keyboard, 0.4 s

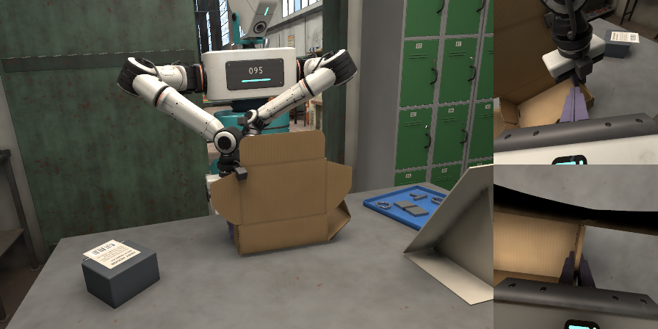R -58 428 815, -1 100 0, -98 -1 -20, 8. L -32 338 874, -18 67 -72, -97 -1 23, 0. Base. Camera 460, -2 28 96, 100 6 0

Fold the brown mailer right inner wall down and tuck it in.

R> f1 x1 L> a29 f21 s10 k1 z5
